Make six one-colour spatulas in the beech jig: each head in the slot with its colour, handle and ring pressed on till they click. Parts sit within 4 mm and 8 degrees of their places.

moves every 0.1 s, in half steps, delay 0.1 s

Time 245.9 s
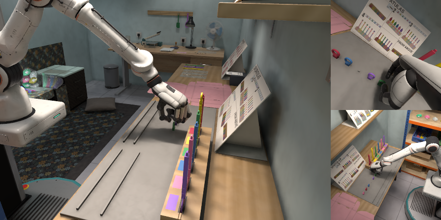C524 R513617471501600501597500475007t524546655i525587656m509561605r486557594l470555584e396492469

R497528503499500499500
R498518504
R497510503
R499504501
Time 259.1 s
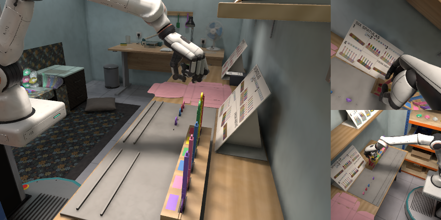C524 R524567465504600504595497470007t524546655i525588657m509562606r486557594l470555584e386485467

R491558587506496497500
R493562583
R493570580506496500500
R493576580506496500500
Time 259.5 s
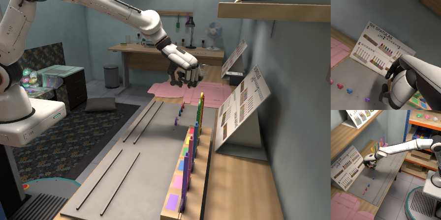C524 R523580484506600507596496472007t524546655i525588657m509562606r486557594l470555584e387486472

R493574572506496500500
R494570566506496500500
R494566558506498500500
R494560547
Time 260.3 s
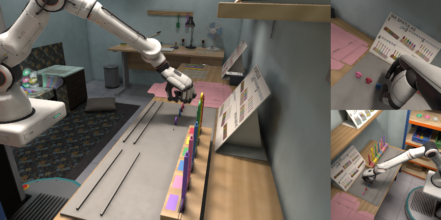C524 R522607507504599513597499476007t524546655i525588657m509562606r486557594l470555584e397494481

R497506503
R499502501
hold
hold
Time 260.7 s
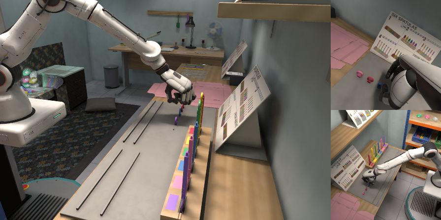C524 R522609508504599514597499476007t524546655i525588657m509562606r486557594l470555584e398495481

hold
R497506503
R497514503
R499526501
R499534501
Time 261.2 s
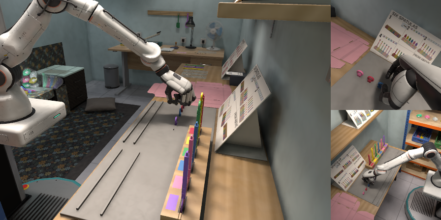C524 R522611508504599514597499476007t524546655i525588657m509562606r486557594l470555584e398495481

R497540500
R497540503
R497534503
R497530503
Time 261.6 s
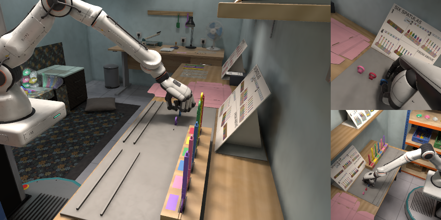C524 R522619508504599514597499476007t524546655i525588657m509562606r486557594l470555584e401498482

R499520501
R499510501
hold
hold
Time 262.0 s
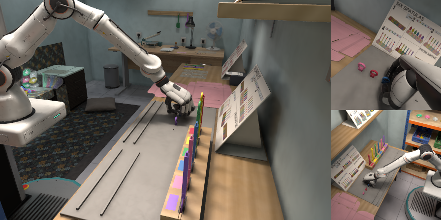C524 R522623508504599514597499476007t524546655i525588657m509562606r486557594l470555584e403500482

Rt500503500i500496499
Rt500505500i500494500
hold
Rt500503500i501495500
Rt500502500i501494499
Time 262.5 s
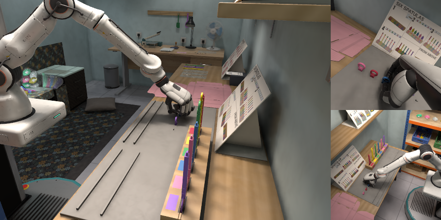C524 R522623508504599514597499476001t524550655i525583657m509561605r486557594l470555584e403500482

Rt500502500i501494500
Rt500503500i500498500
Rt500501499i500499499
Rt501504497i501495496m500500496r500501497l500500498
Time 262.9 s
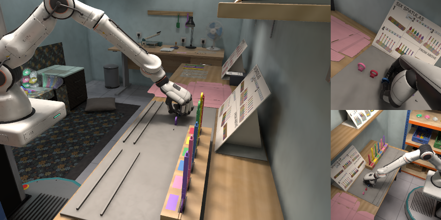C524 R522623508504599514597499476000t524552655i526579658m509561605r486557594l470555584e403500482

Rt501507496i501492495m500499495r500500496l501500496
Rr500500496
Rt501508497i502491496m500500495r500500496l501501496
Rm500500495r500500496l501501496
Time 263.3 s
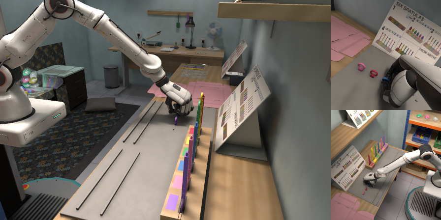C524 R522623508504599514597499476000t525553654i526579656m509561601r486557590l470556581e403500482

Rr500500496
R497502503i501491495m500500496r500501496l500501497
Rm500500496r499501496l500501497
R497500503
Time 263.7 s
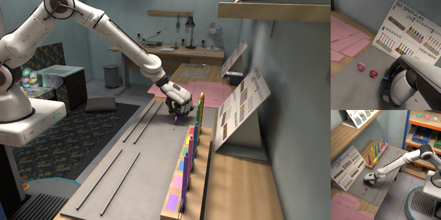C524 R522623508504599514597499476000t525553654i526579657m509561595r487557585l470557576e403500482

R497496503500502500500m500501496r499501497l500501497
R497488503
R497480503499500499500
R494468500m500502498r500502498l500501499
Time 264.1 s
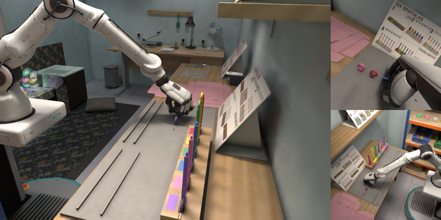C524 R522622508504599514597499475000t525553654i526579657m510562590r486558581l469558573e403500482

R493456496499502499500
R488442487497502500500
R480436478496500501500t500507497r500502499
R470430468494500503500
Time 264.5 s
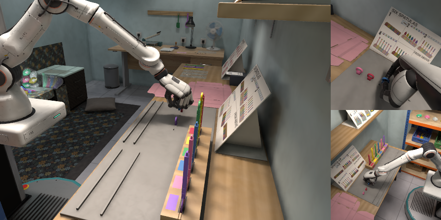C524 R520611505505599512597498474000t525553654i526578657m510564589r486560580l469559572e395493480

R463428458494502505500
R456426450494502505500
R454424445494502505500
R452426443494502505500
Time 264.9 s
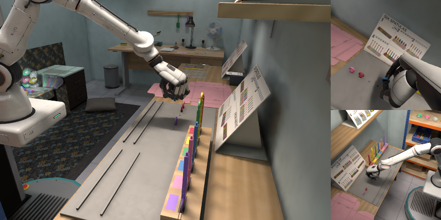C524 R513597497504600509596498473000t524553654i526578657m510564589r486561579l469559572e386486476

R454428442496502507500
R458428438496502507500
R464434435496502507500
R471440428497504508500
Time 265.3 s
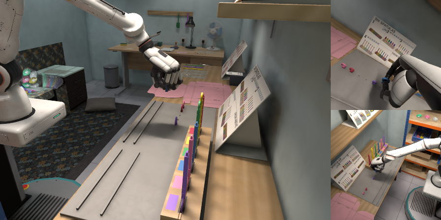C524 R503581483502600506596500472000t524553654i526578657m510564589r486561579l469559572e373479471

R481446422500504508500
R490450413500504508500
R495456409500504508500
R499458405501504510500
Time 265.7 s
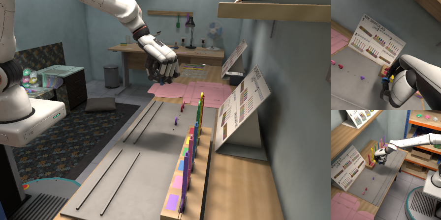C524 R499568465497600505595504469000t524553654i526578657m510564589r486561579l469559572e366477467

R502460405503504509500
R506462404501504507500
R507466405503502506500
R515472404504500504500
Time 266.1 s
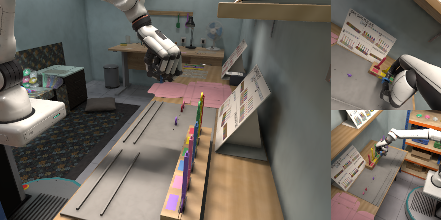C524 R499560444491599507594511466000t524553654i526578657m510564589r486561579l469559572e369478462

R522482406506498503500
R531494410506498503500
R538502409504496502500
R545510411504494499500
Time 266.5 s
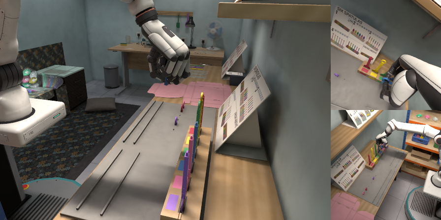C524 R504555423488599512593515468000t524553654i526578657m510564589r486561579l469559572e380483454

R548514414504494496500
R547516415504494493500
R547516418503492492500
R541520429502492490500
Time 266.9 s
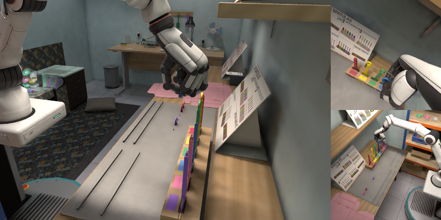C524 R516559401488598516596515475000t524553654i526578657m510564589r486561579l469559572e398499439

R533522442500494489500
R524520458499496490500
R516516474499498493500
R509512489499498496500
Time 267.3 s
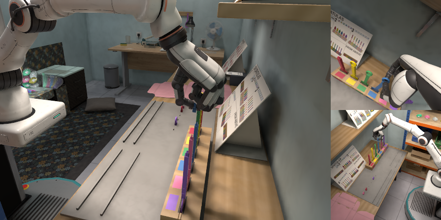C524 R522563389492598516597511480000t524553654i526578657m510564589r486561579l469559572e403508432

R501508499
R497504503
R497502503
hold
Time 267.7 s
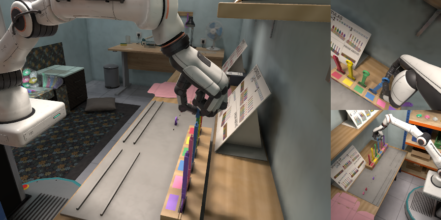C524 R524565387494599516598509481000t524553654i526578657m510564589r486561579l469559572e404510431

Ri502490494
hold
hold
R496498504
hold
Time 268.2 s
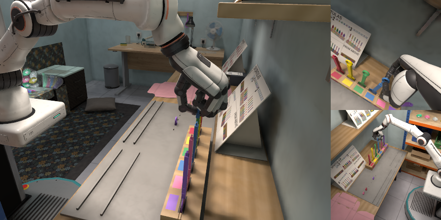C524 R524565387494599515598509480000t524553654i526578657m510564589r486561579l469559572e404510431

R497498506
hold
hold
hold
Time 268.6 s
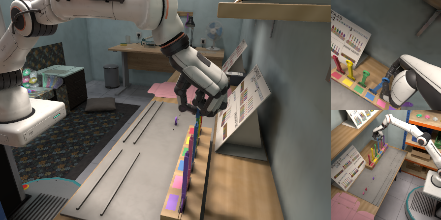C524 R524565387494599515598509480000t524553654i526578657m510564589r486561579l469559572e404509431

R494504503500502497500
R493510501502506496500
R494512503502506496500
R496514501502506496500
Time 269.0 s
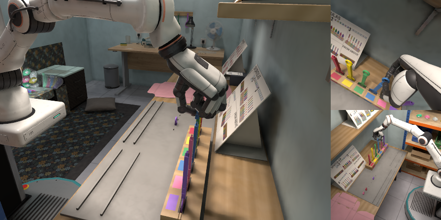C524 R524566387496599516597507478000t524553654i526578657m510564589r486561579l469559572e402507432

hold
hold
R497500506499500499500
hold
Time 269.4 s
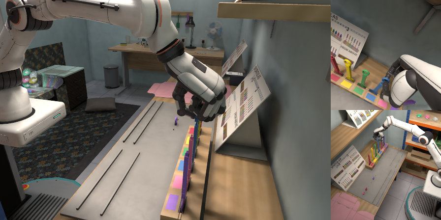C524 R523568387498599517597506476000t524553654i526578657m510564589r486561579l469559572e401505432

hold
hold
hold
R499500501501500499500
R499502501503500500500
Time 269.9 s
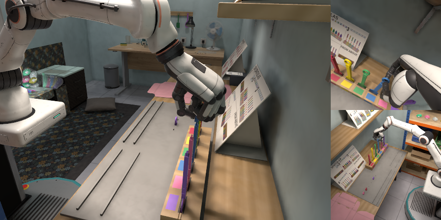C524 R524568387499599517597506476000t524553654i526578657m510564589r486561579l469559572e401505432

R499508501503498500500
R497510503
R497508503
hold
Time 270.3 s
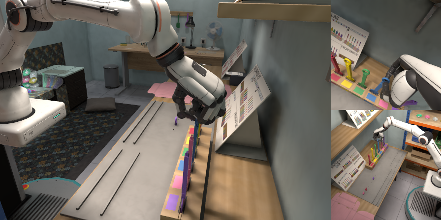C524 R524570387498598519597506477000t524553654i526578657m510564589r486561579l469559572e401506431

hold
R498504504
R496508504
R496510504
R497506503
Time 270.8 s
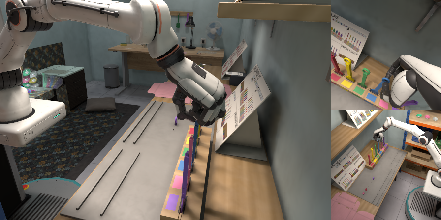C524 R524571387498598519597506477000t524553654i526578657m510564589r486561579l469559572e401506432

hold
hold
R498504504
hold
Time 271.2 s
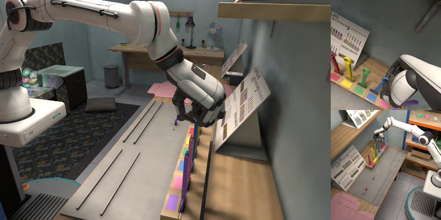C524 R524571387499598518597506477000t524553654i526578657m510564589r486561579l469559572e401506432

hold
R497496503
R497490503
R497490503
hold
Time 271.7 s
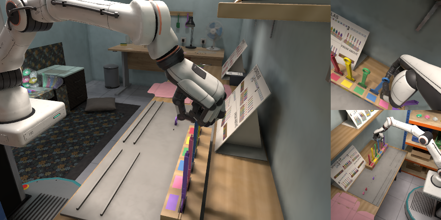C524 R524571387498598519597506477000t524553654i526578657m510564589r486561579l469559572e401506431

hold
hold
hold
R496500507499500499500
R493502510497502497500
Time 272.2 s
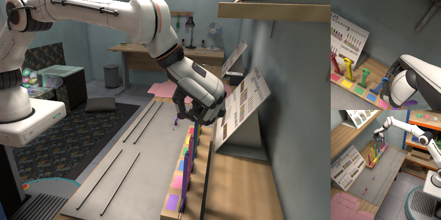C524 R524570387499598518597506477000t524553654i526578657m510564589r486561579l469559572e401506431

R494502508
R496502504499500499500
hold
R497500503
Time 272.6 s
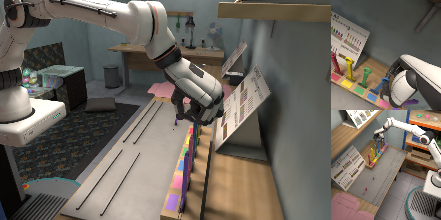C524 R523571388500598517597504476000t524553654i526578657m510564589r486561579l469559572e399504433

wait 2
Rt500503499i501495497
Rt500500499i500499500
Rt500499500i500501500
Rt500498500i500502500
Rt500498500i500503500
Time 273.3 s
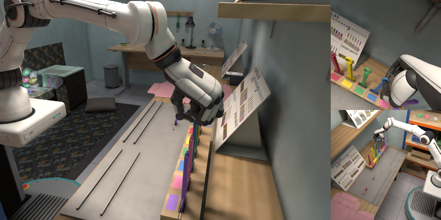C524 R523571388500598517597504476000t524552654i526579657m510564589r486561579l469559572e399504433

Rt500497500i499503500
Rt500495500i499507500m500498506r500498505l501498504
Rm500497510l500498504
Rm499499512r500497510l501497508
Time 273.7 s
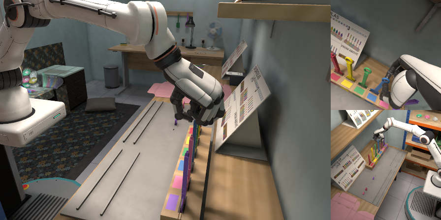C524 R523571388500598517597504476003t524549654i525583657m510563590r486561580l469559573e399504433

Rm499500509r500499506l500499505
Rm500500503r499500505l501500504
Rm500500503r500500503l501500502
Rm500500503r500499504l501500502
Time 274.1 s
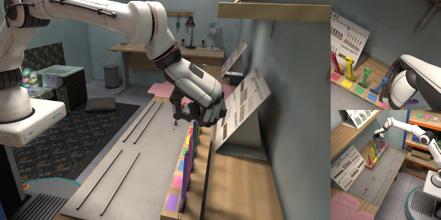C524 R523571388500598517597504476008t524546654i525588657m509561602r486558589l469556581e399504433

Rr500500503l500500502
Rr500499502l500500502
R497496503m500501501
R497494503l501499501
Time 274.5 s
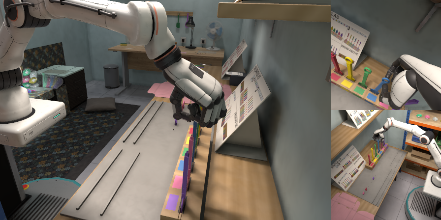C524 R523571388500598517597504476008t524546654i525588657m509561605r486557593l469556583e399504433

R497488500
R497482500
R496472501
R494464505
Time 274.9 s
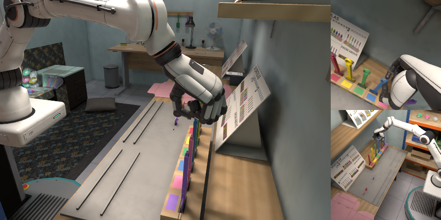C524 R523568387500598517597504476008t524546654i525588657m509562605r486557594l470555584e399504433

R489460518500502503500
R483460535497504506500
R476464553496506507500
R468472568496508507500
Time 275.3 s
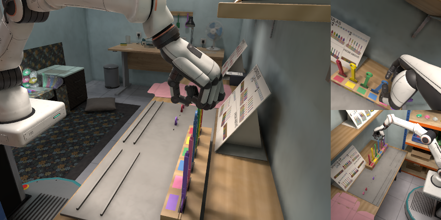C524 R520559393498599516596507473008t524546654i525588657m509562605r486557594l470555584e396498437

R462480585494508508500
R460488598490508507500
R463498601490506504500
R467508602490504504500
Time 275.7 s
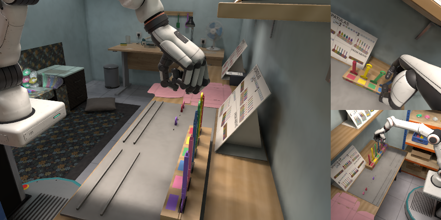C524 R513556410496599512594508467008t524546654i525588657m509562605r486557594l470555584e387489447

R474518601491504503500
R481528603491502503500
R484536600493498501500
R487542603493496498500
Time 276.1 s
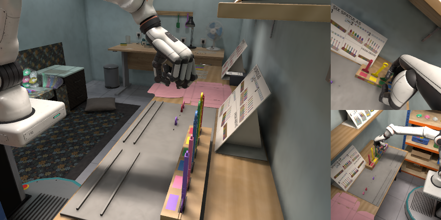C524 R508561432495600505593507464008t524546654i525588657m509562605r486557594l470555584e378482458

R491544599492496497500
R495548595494496497500
R501556592497494497500
R504562586497494497500
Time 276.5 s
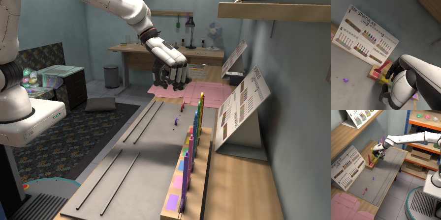C524 R507571453497600500594502467008t524546654i525588657m509562605r486557594l470555584e374480464

R512568580497494497500
R516574576500494497500
R519578570501494499500
R520578566502494496500
